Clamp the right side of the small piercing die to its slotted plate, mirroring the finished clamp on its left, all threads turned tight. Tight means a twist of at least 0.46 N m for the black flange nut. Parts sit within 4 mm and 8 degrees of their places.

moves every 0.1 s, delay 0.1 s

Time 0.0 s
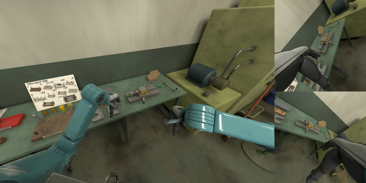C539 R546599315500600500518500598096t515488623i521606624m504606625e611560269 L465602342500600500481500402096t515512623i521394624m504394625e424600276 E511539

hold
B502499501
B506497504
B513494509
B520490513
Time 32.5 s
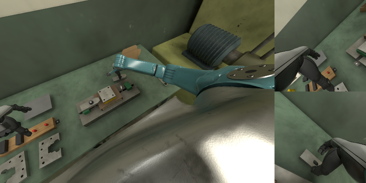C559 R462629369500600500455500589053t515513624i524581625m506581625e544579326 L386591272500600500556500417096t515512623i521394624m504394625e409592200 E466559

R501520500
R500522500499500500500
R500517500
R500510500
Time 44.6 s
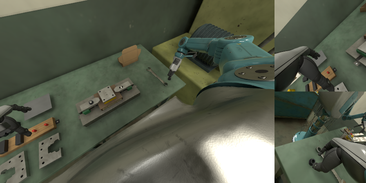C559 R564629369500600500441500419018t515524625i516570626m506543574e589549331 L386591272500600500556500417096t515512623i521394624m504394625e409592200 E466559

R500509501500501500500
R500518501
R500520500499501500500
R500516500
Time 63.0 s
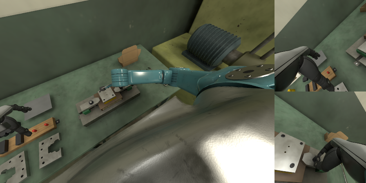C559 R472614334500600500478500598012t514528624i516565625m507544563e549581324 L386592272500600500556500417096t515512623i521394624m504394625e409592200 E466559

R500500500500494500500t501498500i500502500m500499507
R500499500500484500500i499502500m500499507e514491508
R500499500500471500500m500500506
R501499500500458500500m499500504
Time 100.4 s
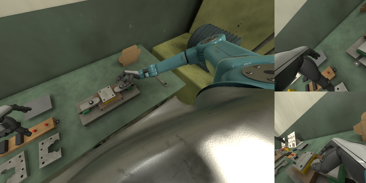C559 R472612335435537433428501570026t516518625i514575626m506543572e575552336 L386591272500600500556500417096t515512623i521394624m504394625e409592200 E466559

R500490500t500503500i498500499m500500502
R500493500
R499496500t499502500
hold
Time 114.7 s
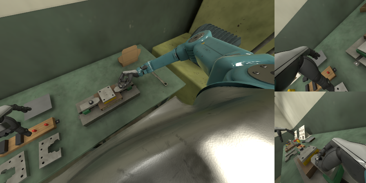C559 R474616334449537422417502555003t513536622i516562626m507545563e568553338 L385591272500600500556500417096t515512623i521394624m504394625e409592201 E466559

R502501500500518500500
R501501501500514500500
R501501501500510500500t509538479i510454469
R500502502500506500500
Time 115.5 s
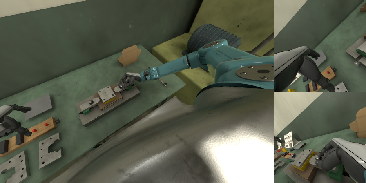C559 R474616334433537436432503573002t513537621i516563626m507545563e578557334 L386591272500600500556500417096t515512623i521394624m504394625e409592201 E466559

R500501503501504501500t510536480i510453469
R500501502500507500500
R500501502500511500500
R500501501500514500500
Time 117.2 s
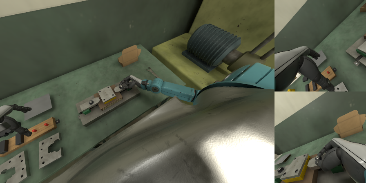C559 R474616333413538468467502594002t513537621i516564626m507545563e589588295 L386591272500600500556500417096t515512623i521394624m504394625e409592201 E466559

R502502502500505500500t512535481
R502502501500508500500
R502502501500511500500
R502502501500510500500
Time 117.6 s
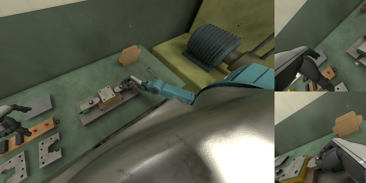C559 R475616334410538478476502597002t515536622i516562625m507545563e586593285 L386591272500600500556500417096t515512623i521394624m504394625e409592201 E466559

R502502501500508500500
Rt505537478i510458472
Rt504534480i509462475
Rt503531483i508466479m500500501
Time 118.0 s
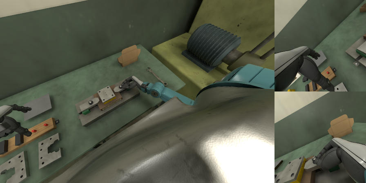C559 R476616334409538482481501598000t517538622i516557624m507545562e584596278 L385591272500600500556500417096t515512623i521394624m504394625e408592200 E466559

Rt503526487i507469483
Rt503523489i506472485m500499502
R493499497t501516493i504480490m500499503
R492496497t499500500i501498498m500500504
R492492498t499486502i499512501m499499508
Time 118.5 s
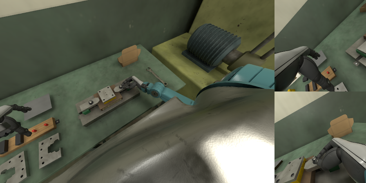C559 R476616334409538482481501598000t516538622i516556624m507544565e584596278 L385591272500600500556500417096t515512623i521394624m504394625e408592200 E466559

R493488498t500483503i499515502m499499505
R495487499t502484502i499516501m500500503
R499489500t500493501i499507500m500500502
R500492500t500499500i500501500
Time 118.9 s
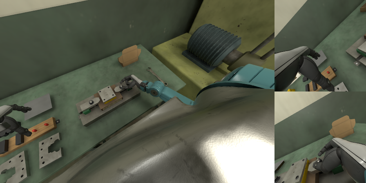C559 R475612334409538482481502598021t515522624i515572625m506544571e583597278 L386591272500600500556500417096t515512623i521394624m504394625e409592200 E466559

R500495499m500500503
hold
hold
hold
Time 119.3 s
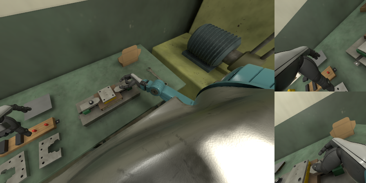C559 R475610334409537482481502598021t515522624i515572625m506544574e583597277 L386591272500600500556500417096t515512623i521394624m504394625e409592200 E466559

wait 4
R499499501500497500500
R499499501500492500500
R498499502500486500500
R498499503500483500500
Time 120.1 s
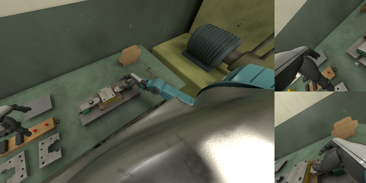C559 R474610333411537475473501596021t515522624i515572625m506544574e588591289 L386591272500600500556500417096t515512623i521394624m504394625e409592200 E466559

R499499503500486500500
R500500503499491500500
R498499500499492501500e502476531
R499499500500493500500
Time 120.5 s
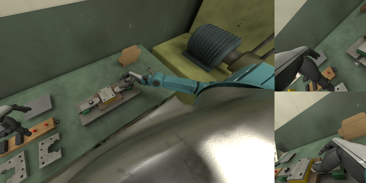C559 R474610334417537457455502589021t515522624i515572625m506544574e591579308 L386591272500600500556500417096t515512623i521394624m504394625e409592200 E466559

R501502503500494499500e500478525
R502503503500494499500e498486517
R500500502500494500500e497497506
R498498500500493500500
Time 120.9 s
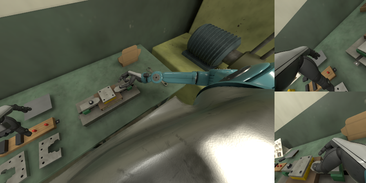C559 R474610334421538451448502586021t515522624i515572625m506544574e590573315 L386591272500600500556500417096t515512623i521394624m504394625e409592200 E466559

R498499501500492500500
R498501502500488500500
R498503502500484501500
R498502502500486501500
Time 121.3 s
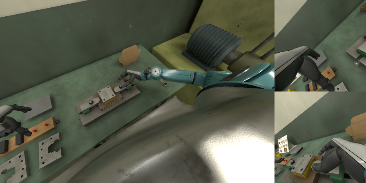C559 R474611335431538438433502574021t515522624i515572625m506544574e585579314 L386591272500600500556500417096t515512623i521394624m504394625e409592200 E466559

R499502501500490500500
R499504500
R500506500
R500509500
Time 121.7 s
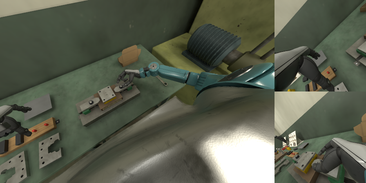C559 R473612335437538432427502568021t515522624i515572625m506544574e582581314 L386591272500600500556500417096t515512623i521394624m504394625e409592200 E466559

R500509500
R500509500
R500507500
R500504500
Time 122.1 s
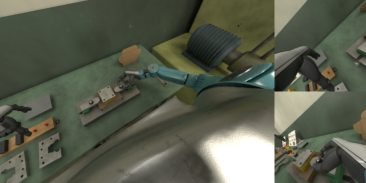C559 R474616335437538432427502568021t515522624i515572625m506544574e580583313 L386591272500600500556500417096t515512623i521394624m504394625e409592200 E466559

R500502500
hold
hold
hold
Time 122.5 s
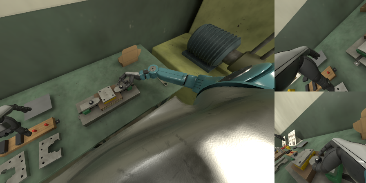C559 R474616335437538432427502568021t515522624i515572625m506544574e580583313 L386591272500600500556500417096t515512623i521394624m504394625e409592200 E466559

R500500500500497500500
R499500500500495500500t500502500i500497500
Rt500504500i500495500
Ri500495500
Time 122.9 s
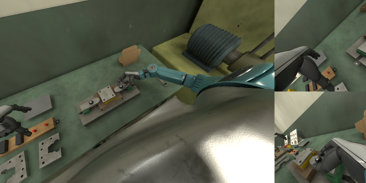C559 R473616335440538429424502565018t515524624i515570626m506544574e578583314 L386591272500600500556500417096t515512623i521394624m504394625e409592200 E466559

Rt500504500i500495500
Rt500504500i500495500
Ri500495500
Rt499504500i500495500
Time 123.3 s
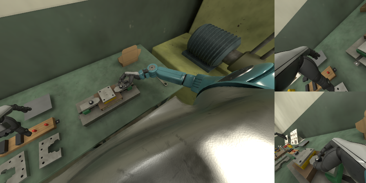C559 R473616334440538429424502565010t516528624i516564626m506544574e578583314 L386591272500600500556500417096t515512623i521394624m504394625e409592200 E466559

Rt499504500i500494500
Rt500504500i500499499
Rt501500500i500497499
Rt502518494i504479492m500500499
Rt504535484i507463481m500500497
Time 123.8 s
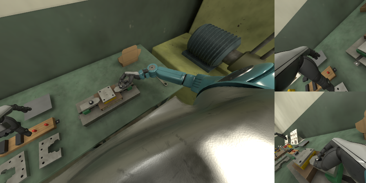C559 R473616335440538429424502565006t515531624i516561626m506544574e578583314 L386591272500600500556500417096t515512623i521394624m504394625e409592200 E466559

Rt506545474i510455470
Rm500500497
R501500500t506545473i510456470m500500497
R501501500500502500500t505539479i509460476m500500497
R501501500500506500500t504533484i507465481m500500497
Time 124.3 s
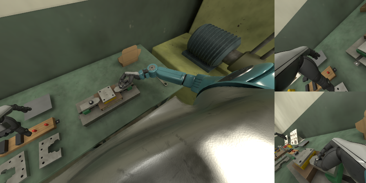C559 R473616335440538430425502566004t515533624i516560625m507544570e579583313 L386591272500600500556500417096t515512623i521394624m504394625e409592200 E466559

R502501499500511500500t503526489i506471487m500500497
R502501498500514500500i505472487m500500497
R502501498499516499500t503530487i506468484m500500497
R502501498499517499500t505534483i508463479m500500497
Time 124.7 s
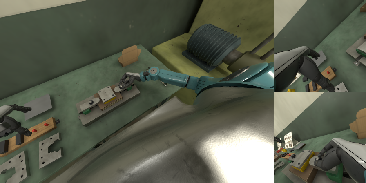C559 R474616334427538443439502579004t515533623i516560626m507544566e585582310 L386591272500600500556500417096t515512623i521394624m504394625e409592200 E466559

R501501498500516500500t506537480i508459475m500500497
R499500497501514501500t507541477i509456471m500501498
R499499498500514501500t508542475i510454468
R501500499500516501500t509541476
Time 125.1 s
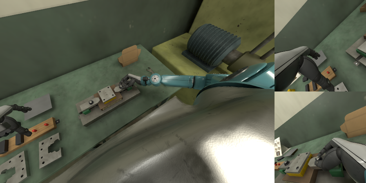C559 R473616333417537459457502590003t512536622i516562626m507545563e589572318 L385591272500600500556500417096t515512623i521394624m504394625e409592200 E466559

R501501500500516500500t510540477
R501501501500513499500
R500501503500509499500t510537479
hold
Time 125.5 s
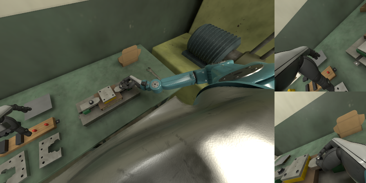C559 R474616333411537472471503596001t511538621i516564626m507545563e588569321 L386591272500600500556500417096t515512623i521394624m504394625e409592201 E466559

hold
R500502504
Rt512536480
hold
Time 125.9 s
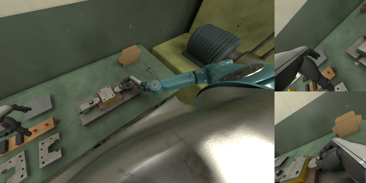C559 R474616333411538474473503596002t512538621i516564626m507545563e588569321 L386591272500600500556500417096t515512623i521394624m504394625e409592201 E466559

hold
R500501503501504500500
R500501503501505500500
R500501503501505500500
R500501503500505500500
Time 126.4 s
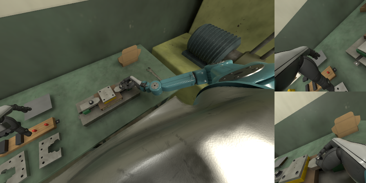C559 R474616333411538476475502597002t512538621i516564626m507545563e588569321 L386591272500600500556500417096t515512623i521394624m504394625e409592201 E466559

hold
hold
R500501503501504500500
R500501503501505500500t513536480i511451468
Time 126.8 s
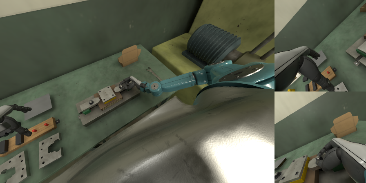C559 R474616333410538478477503597002t512538621i516564626m507545563e588570320 L386591272500600500556500417096t515512623i521394624m504394625e409592201 E466559

R500501503501505501500
R500501503500505501500
R500501503500504500500
hold
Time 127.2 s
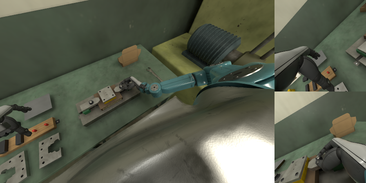C559 R474616333409537482481502598002t512537621i516564626m507545563e587571320 L386591272500600500556500417096t515512623i521394624m504394625e409592201 E466559

hold
R500500501500500500500
hold
hold
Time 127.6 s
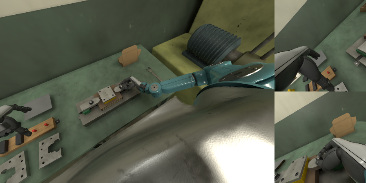C559 R474616333410538480480502598002t513538621i516564626m507545563e588570320 L386591272500600500556500417096t515512623i521394624m504394625e409592200 E466559

hold
Rt512531485i509456475
Rt506514495i503479493
Rt500499500i500501500
hold
Rt500499500i499502500
Rt500499500i499502500
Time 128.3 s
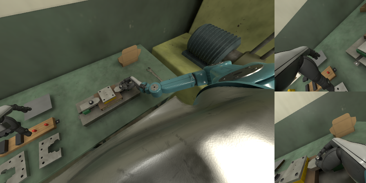C559 R474616333409538481481502598006t512535622i516566627m507545563e588570320 L386591272500600500556500417096t515512623i521394624m504394625e409592200 E466559

Rt501496500i500504499m500500501
Rt502489502i500507499m500499505
Rt503487502i500505499m500498507
Rt502491502i499502500m500498508
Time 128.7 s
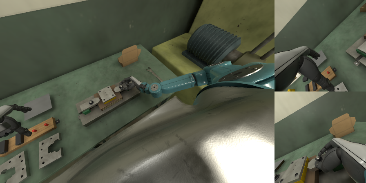C559 R474616333409538482481502598015t513528623i516572626m507544566e587570320 L386591272500600500556500417096t515512623i521394624m504394625e409592200 E466559

Rt501497501i500499500m500500506
Rm500501504
Rm500500502
Rm500500502
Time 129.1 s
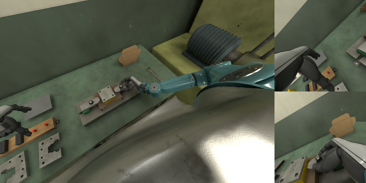C559 R474616333409538482481502598020t515522624i515572626m507544573e587570320 L386591272500600500556500417096t515512623i521394624m504394625e409592200 E466559

hold
hold
R500491501500502500500
R501480502t501498500i500501500
R508472504t501493500i500506500
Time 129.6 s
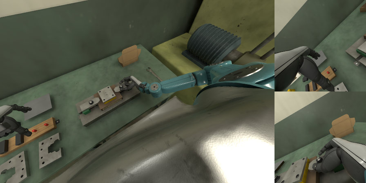C559 R475611334409538483483502599021t515522624i515572626m507543574e588569321 L386591272500600500556500417096t515512623i521394624m504394625e409592200 E466559

R518469505t500492500i499507500
R529468507i500506500
R536469508
R532475506
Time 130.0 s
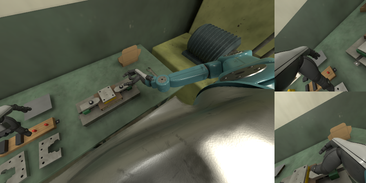C559 R487597337409538484483502599032t515515624i515579626m507543574e599554321 L386591272500600500556500417096t515512623i521394624m504394625e409592200 E466559

R522482505
R512490503
hold
hold
